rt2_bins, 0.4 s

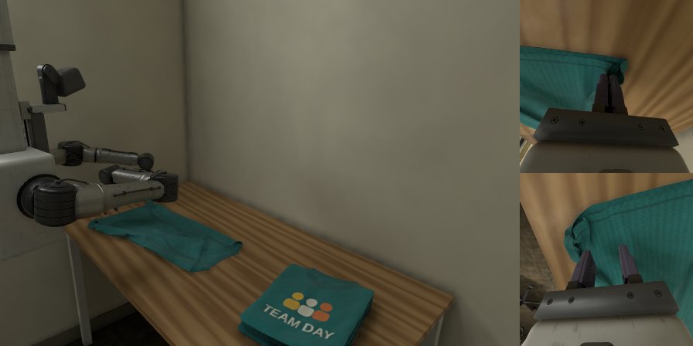R 407 167 77, 3 31 -95, 100 -8 0, 39. L 639 212 61, -2 0 -100, 99 -15 -2, 2. Base. Camera -346 -1194 690, 77 57 -29, 60 -80 3

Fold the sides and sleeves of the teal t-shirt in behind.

0 128 128 128 128 128 128 149 130 132 155 130 133 132 245 128 128 128
